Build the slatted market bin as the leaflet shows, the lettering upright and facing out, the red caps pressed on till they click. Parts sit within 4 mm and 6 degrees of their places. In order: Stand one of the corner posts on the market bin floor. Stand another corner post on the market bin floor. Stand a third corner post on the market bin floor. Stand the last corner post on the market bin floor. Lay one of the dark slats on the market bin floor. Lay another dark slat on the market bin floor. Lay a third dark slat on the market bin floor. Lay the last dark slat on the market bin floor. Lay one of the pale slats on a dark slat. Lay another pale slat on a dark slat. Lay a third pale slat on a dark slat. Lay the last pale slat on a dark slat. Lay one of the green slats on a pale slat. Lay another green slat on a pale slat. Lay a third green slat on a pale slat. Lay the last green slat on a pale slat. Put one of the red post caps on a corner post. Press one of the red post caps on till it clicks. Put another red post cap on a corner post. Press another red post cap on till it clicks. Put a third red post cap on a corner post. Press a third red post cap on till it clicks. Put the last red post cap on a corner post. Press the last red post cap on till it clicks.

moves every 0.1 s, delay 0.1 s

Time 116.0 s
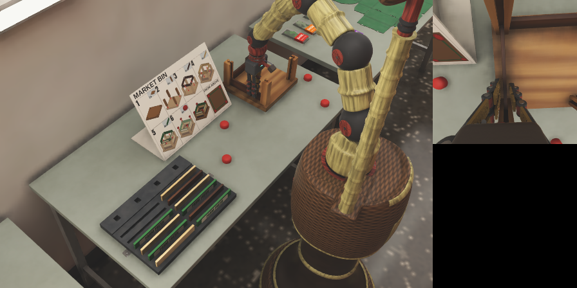C548 R534858641500600500564500577020e567708582

R500475498
R499465497501499500500
R498464491500497500504
R490466479500492500500
R482472466500487500500
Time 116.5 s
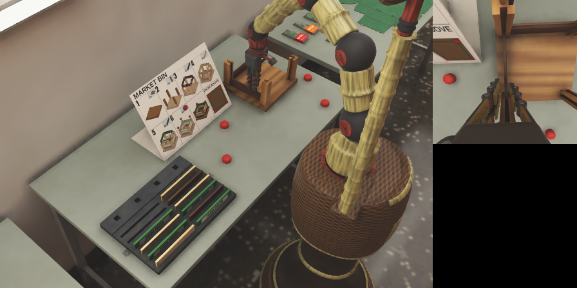C548 R532843638500600501560500580020e570698574

R477481455500483499500
R475488451499482499500
R474493450499481500500
R474496450499481500500
R474498449499481500500
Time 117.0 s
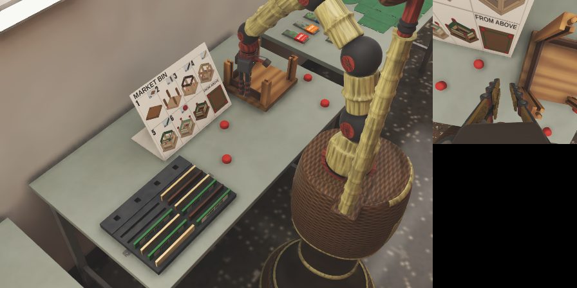C548 R520838614501600501532499595024e566691559

R474499449499480500500
R474500449499480501500
R473499449499481501500
R473499449499481501500
R473499450499481500500
